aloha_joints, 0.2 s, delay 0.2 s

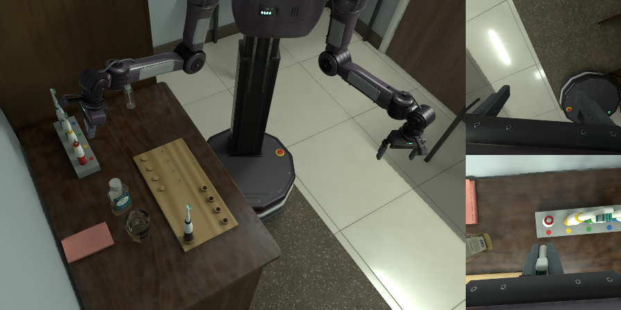R joints 3 7 53 100 -11 -92 18, 347 -595 184, 13 -23 -96, -87 -49 0, 11. L joints 0 0 37 96 1 -97 -38, 375 457 106, 0 0 -100, 0 -100 0, 110. Torso joints 843. Base. Camera 1217 -239 1256, -59 8 -80, 4 100 7
[0.005, 0.005, 0.650, 1.681, 0.017, -1.688, -0.667, 1.00, 0.051, 0.117, 0.928, 1.753, -0.185, -1.608, 0.312, 0.10, 0.843, 0.000, 0.000, 0.000]

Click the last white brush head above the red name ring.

[0.005, 0.005, 0.651, 1.681, 0.017, -1.688, -0.667, 1.00, 0.139, 0.241, 0.962, 1.588, -0.190, -1.589, 0.269, 0.00, 0.843, 0.000, 0.000, 0.000]
